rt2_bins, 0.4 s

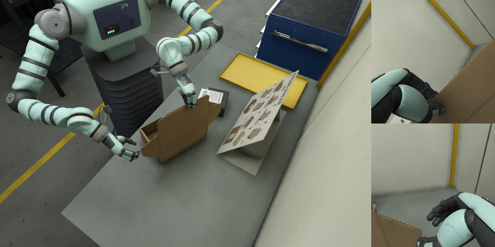R 535 -214 1045, 15 69 -71, 98 -21 -1, 29, tips 12 19 104, 18 60 105, 3 61 105. L 545 14 1130, 26 0 -97, -97 1 -26, 0, tips 14 -33 104, 18 -42 105, 7 -43 105. Base. Camera 969 -314 1773, -47 34 -81, 59 81 1

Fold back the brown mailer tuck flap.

0 128 128 128 128 128 128 162 128 128 128 128 128 128 128 128 128 107 128 122 128 89 128 255 128 128 128 128 128 128 128 128 128 128 128 128
